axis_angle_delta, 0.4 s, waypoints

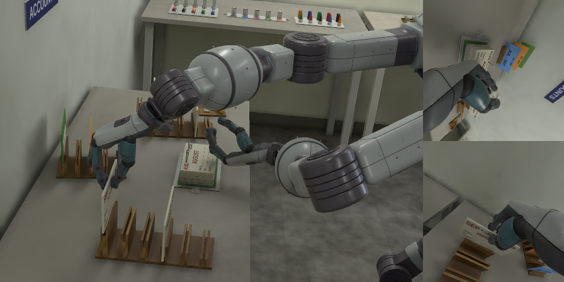R 940 353 172, 7 0 -100, 100 -1 7, 0, tips 22 48 153, 37 66 154, 7 67 154. L 708 -53 144, 66 -59 46, -60 -5 80, 22, tips 22 -37 153, 30 -80 155, 6 -79 154. Base. Camera 710 1671 907, 1 -91 -42, -100 -5 8

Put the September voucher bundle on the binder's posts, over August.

right position: -0.9 -6.3 5.2; rotation: 0.13 0.99 0.04 2.6; gripper: 0.1; thumb: 0.4 3.6 -1.8; index: -0.7 -1.8 -0.8; middle: 0.0 -1.6 -0.9
left position: 0.0 -0.1 0.1; gripper: 2.2; thumb: 0.0 0.1 0.0; index: 0.0 -0.1 0.0; middle: 0.0 -0.1 0.0
base: 0.0 0.0 0.0
